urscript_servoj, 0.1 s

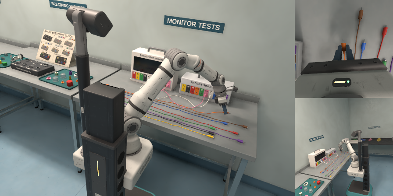R joints 38 33 89 -25 42 57, 536 -453 870, 7 -41 -91, -98 -18 1, 13. Torso joints 351. Base. Camera -748 -417 1557, 82 32 -47, 40 -91 7
servoj([0.6661, 0.5763, 1.5495, -0.4318, 0.7317, 1.0002])
rq_move(225)
set_torso([0.351])
set_base([0.000, 0.000, 0.0000])

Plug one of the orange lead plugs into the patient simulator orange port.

servoj([0.6436, 0.5104, 1.5982, -0.3689, 0.7001, 0.8181])
rq_move(255)
set_base([0.000, 0.000, 0.0001])
